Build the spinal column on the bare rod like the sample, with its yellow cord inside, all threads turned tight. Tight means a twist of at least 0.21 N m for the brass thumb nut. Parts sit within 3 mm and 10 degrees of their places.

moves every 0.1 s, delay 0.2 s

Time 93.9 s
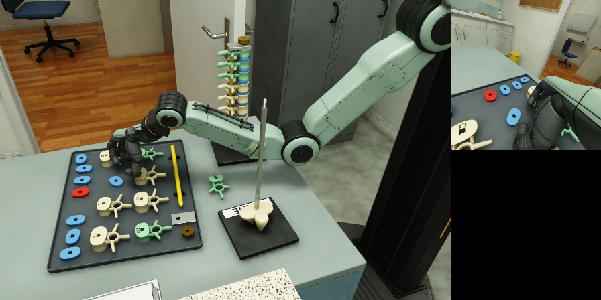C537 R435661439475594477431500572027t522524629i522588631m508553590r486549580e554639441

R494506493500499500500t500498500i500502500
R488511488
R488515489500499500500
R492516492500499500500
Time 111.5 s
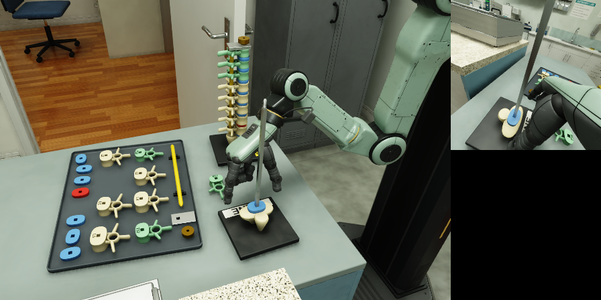C537 R522646403512594468406500465076t521492649i519623649m508552589r486549580e613643446

hold
R488497499500498500500t500501500i500498500
R475492499500496501500t500505501i500495501
R464484501500494501500t500508501i500492501
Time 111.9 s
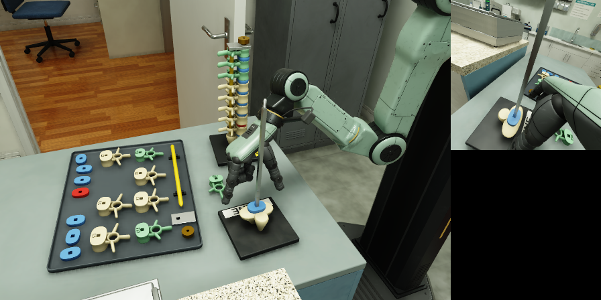C537 R522647403512594468406500465082t520487648i519625648m508552589r486549580e613643446

R457478502500493500500t500510501i500491501
R452478501499492501500t500511500i500490501
R449482499499492501500t500511500i500490500
R448490495500494501500t500511500i500489500
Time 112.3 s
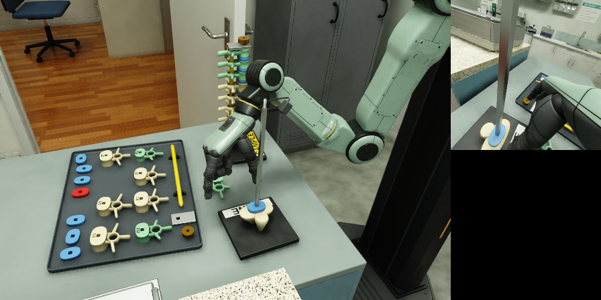C537 R505639403515594469410499456067t520497649i520615650m508552589r486548580e587638445

R447498492500495501500t500506500i500490500
R447505489500497501500t500505500i500495500
R448508488499498502500t499500500i500499500
R451509488t500504500i500496500r500500499
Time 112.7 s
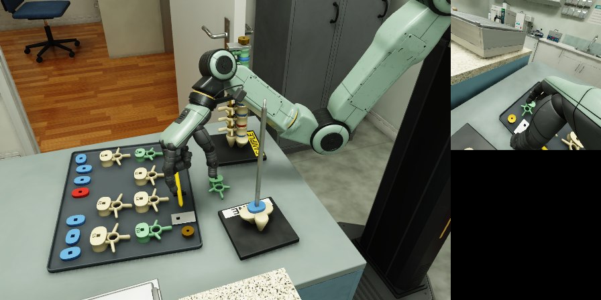C537 R485635401518594470415499448051t520508649i520604650m508552589r486549580e570630444

R453509488500499502500t500501500i500499500r500499500
R456508488i500499500r500500501
R458507489500500502500t500501500r500500501
R461506490500500502500
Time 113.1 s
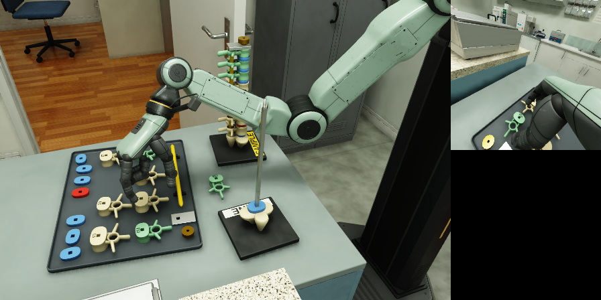C537 R460639395518594470417498444046t520510649i520600650m508552589r486548579e550616441

R466503492500500502500
R469501493500500502500
R470501494500499502500
R473499495
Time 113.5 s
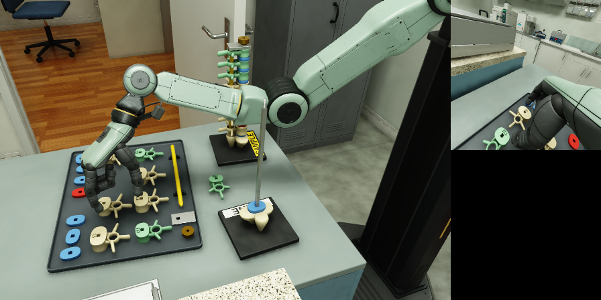C537 R443641391518594470418498443046t520511649i520600650m508552589r486548580e538602439

R479498497500500501500
R489499498
hold
R500501499
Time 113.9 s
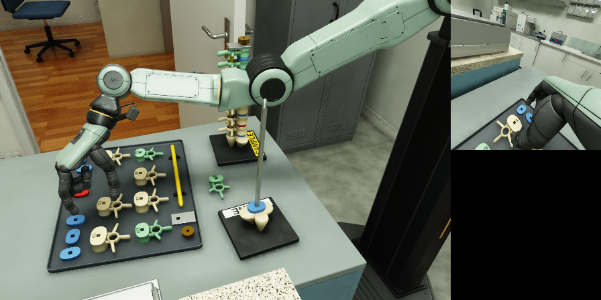C537 R433640390518594470419497442046t520511649i520600650m508552589r486548580e530590438

hold
hold
R500501500
R500506501e500506500
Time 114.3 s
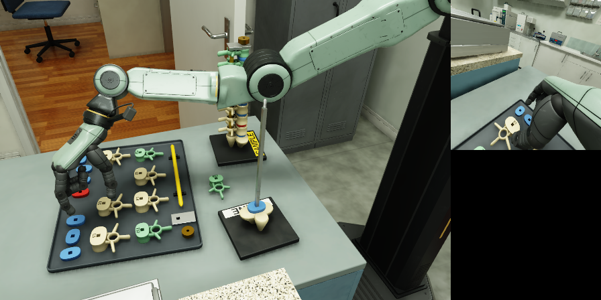C537 R432640389517594470419497442046t520511649i520600650m508552589r486548580e530589437

R500513500e500514500
R500519500e501521500
R500520500e500522500
R500517500e500517500
